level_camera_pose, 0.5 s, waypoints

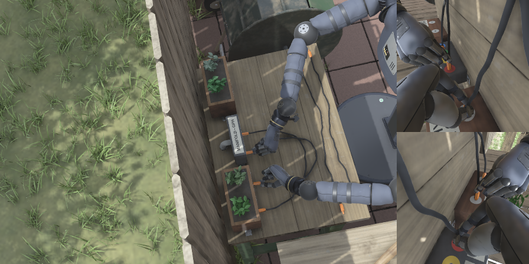R -42 1846 682, -82 56 -14, 20 4 -98, 0, tips 16 39 125, 17 52 126, 6 44 67, -10 41 60, -22 40 54. L -19 1846 553, -82 56 -13, 13 -5 -99, 0, tips 16 -34 125, 17 -50 125, 6 -43 69, -10 -41 61, -22 -40 55. Base. Camera 1894, -14 91 39, 99 15 0
R490962420418556486520504402000t500500500i500500500m500500500r500500500l500500500 L495962388418556487513495401000t500500500i500500500m500500500r500500500l500500500 B500500500

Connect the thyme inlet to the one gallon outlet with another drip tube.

R490961421418556487519504402000t500506497i502495497m500500502r499500502l500501501 L492961387416552487508487401000t500487497i502509497m500500499r500500499l501500500
